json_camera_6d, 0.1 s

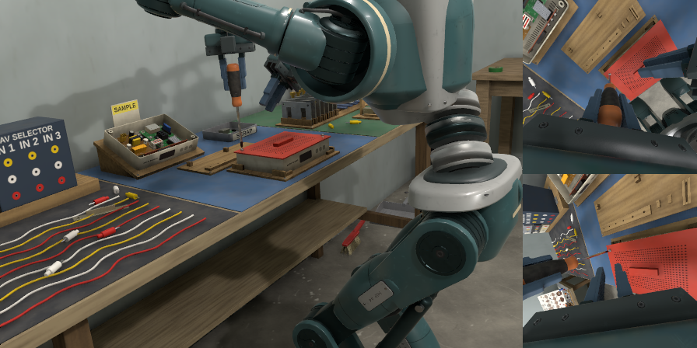R 16 -176 1263, -47 87 -14, 52 40 75, 19. L -63 -213 1198, 10 95 30, 99 -7 -10, 29. Base. Camera 376, -8 -95 -31
{"right": {"position": [0.016, -0.176, 1.263], "rotation": [-0.711, -0.280, 0.646, 0.523, 0.404, 0.751], "gripper": 0.019}, "left": {"position": [-0.063, -0.213, 1.198], "rotation": [0.078, -0.304, 0.950, 0.992, -0.069, -0.104], "gripper": 0.029}, "base": [0.000, 0.000, 0.000]}

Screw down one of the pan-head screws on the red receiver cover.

{"right": {"position": [0.015, -0.176, 1.263], "rotation": [-0.711, -0.280, 0.645, 0.523, 0.404, 0.751], "gripper": 0.019}, "left": {"position": [-0.064, -0.213, 1.198], "rotation": [-0.421, -0.230, 0.878, 0.901, -0.214, 0.376], "gripper": 0.000}, "base": [0.000, 0.000, 0.000]}
